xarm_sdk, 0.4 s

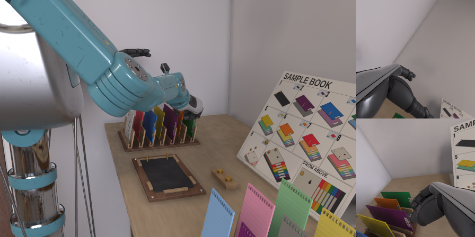R 455 70 124, -12 82 -56, 98 0 -21, 14, tips 15 32 125, 21 61 126, 4 61 126. L 347 293 286, 54 -84 -6, -80 -49 -34, 96, tips 15 12 123, 21 -106 124, 4 -106 125. Base. Camera 151 -943 384, 27 93 -25, 96 -28 -1
right.set_servo_cartesian([454.5, 69.6, 123.7, -159.6, -53.2, 73.5])
right.set_gripper_position(125)
right.move_thumb(14.8, 32.3, 124.6)
right.move_index(21.1, 61.3, 125.6)
right.move_middle(4.1, 61.4, 125.6)
left.set_servo_cartesian([346.8, 293.0, 285.6, -100.2, -69.9, -137.7])
left.set_gripper_position(850)
left.move_thumb(15.1, 11.9, 123.1)
left.move_index(21.2, -105.6, 124.3)
left.move_middle(4.1, -106.1, 125.3)
base.move(0.0, 0.0, 0.0)

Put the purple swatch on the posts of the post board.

right.set_servo_cartesian([449.8, 94.6, 112.1, -159.6, -53.2, 73.5])
right.set_gripper_position(123)
right.move_thumb(14.5, 32.1, 124.1)
right.move_index(21.1, 61.5, 125.0)
right.move_middle(4.1, 61.2, 126.1)
base.move(-0.2, -0.1, 0.0)
